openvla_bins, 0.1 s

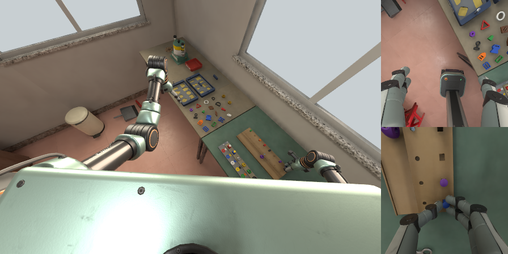R 601 251 791, 4 44 90, 85 -49 20, 4, tips 0 -11 146, 12 10 147, -12 10 148. L -137 -156 751, 0 47 88, 100 4 -2, 126, tips 0 75 145, 12 -74 147, -12 -74 147. Base. Camera 853, 0 -47 -88

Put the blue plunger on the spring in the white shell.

128 126 124 128 128 128 0 128 128 128 128 128 128 128 128 128 128 128 128 128 128 128 255 128 128 128 128 128 128 128 128 128 128 128 128
